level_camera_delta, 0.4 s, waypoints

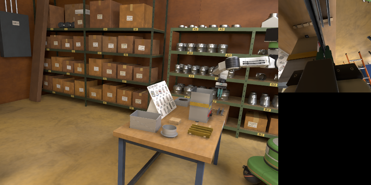R 750 417 1792, -17 94 -30, 88 1 -47, 9. Base. Camera 604, 1 22 97, 100 -4 0

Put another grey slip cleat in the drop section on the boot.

R461417418500500500491 B500500500
